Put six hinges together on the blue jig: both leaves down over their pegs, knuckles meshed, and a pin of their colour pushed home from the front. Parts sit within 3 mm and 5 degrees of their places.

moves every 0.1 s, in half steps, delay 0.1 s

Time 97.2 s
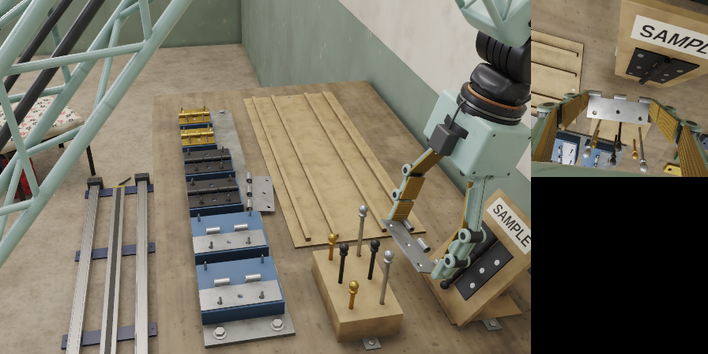C534 R564644416477597498530505405127e506485374

hold
hold
hold
hold
R496486500
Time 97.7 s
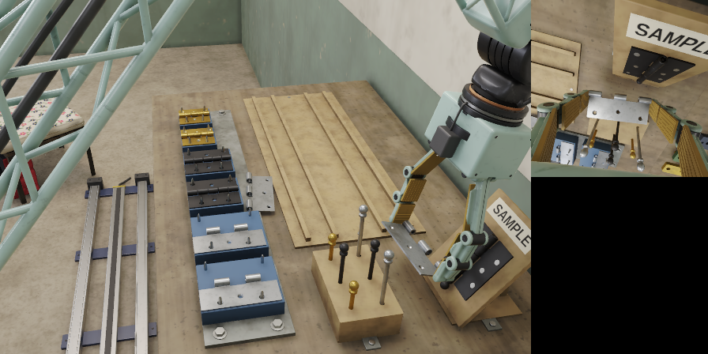C534 R564644416477597498530505405127e506485373

R487468499498504499500
R475440497495514496500
R465416497491528494500
R443402497486542492500
R424404496482554491500
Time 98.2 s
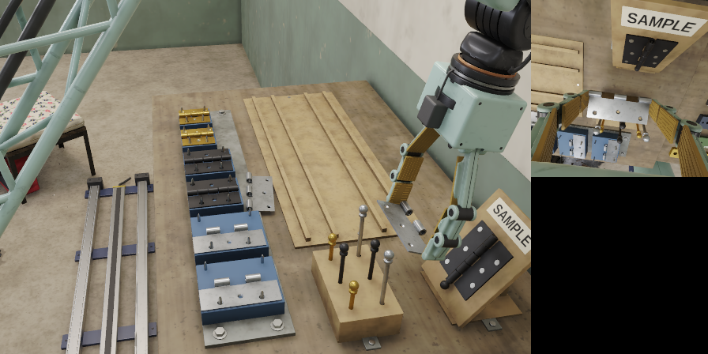C534 R558630415480598497515500401127e497477370

R403426494482560491500
R392448491485560490500
R385474491485558490500
R381490492487558490500
R384502493488556491500
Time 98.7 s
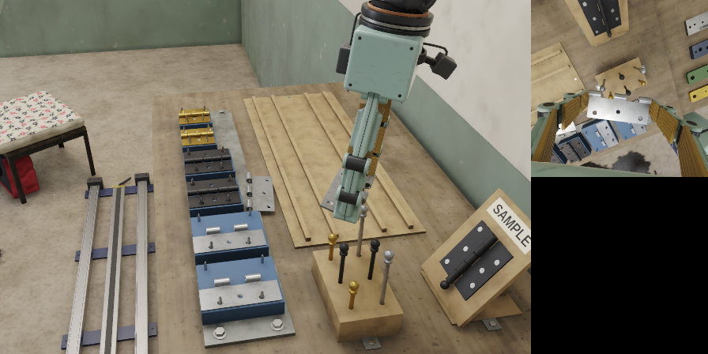C534 R529616413491599491456488411127e465458363

R384504493490556492500
R391512493491554490500
R397528494491554490500
R405544495493552491500
R422566495496552490500
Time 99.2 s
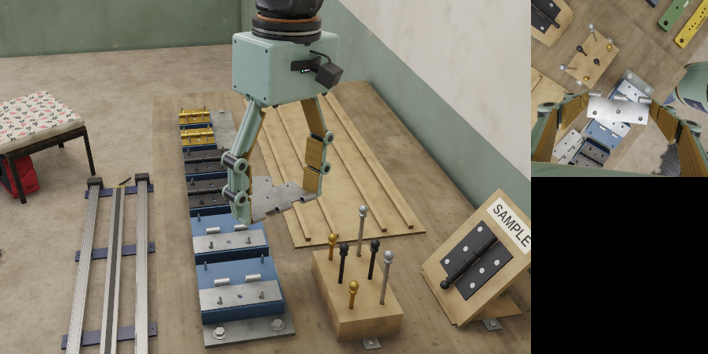C534 R503620412498599487420491441127e450453361

R441582496496550488500
R458592498497546490500
R468594498498538493500
R479580498500526494500
R487556499501514496500
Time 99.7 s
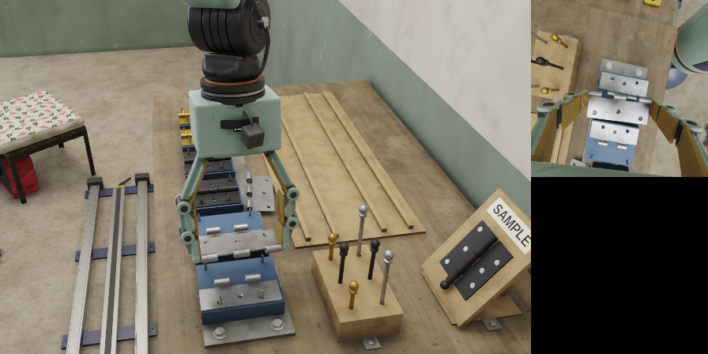C534 R490643411503598482402499478127e451458374

R492528499
hold
hold
hold
hold
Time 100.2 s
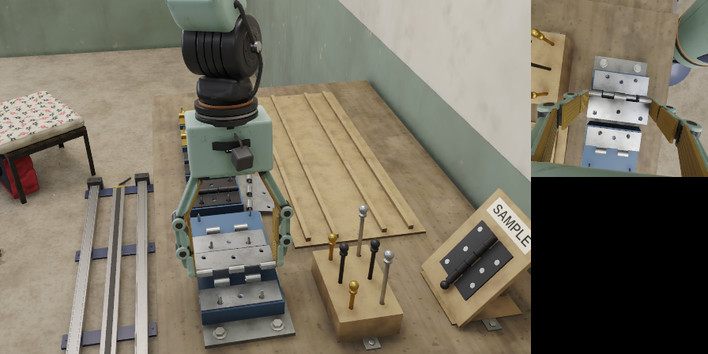C534 R489649411503599483402500482127e454461380

R502506501498500499500
R502514501
R502518501
R500516500
R500516500501500498500
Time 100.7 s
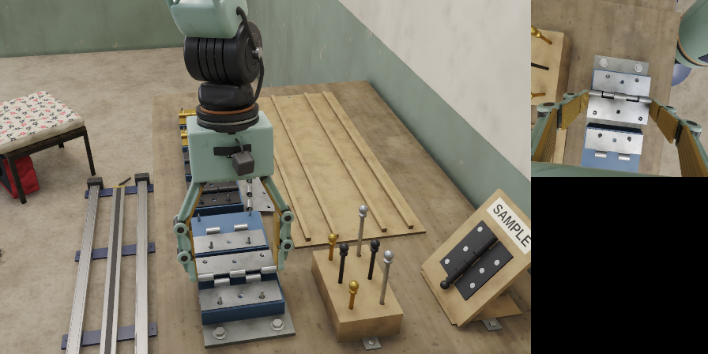C534 R489652411503598482402500482127e456463382

R500518500
hold
R500504500
hold
R500500500
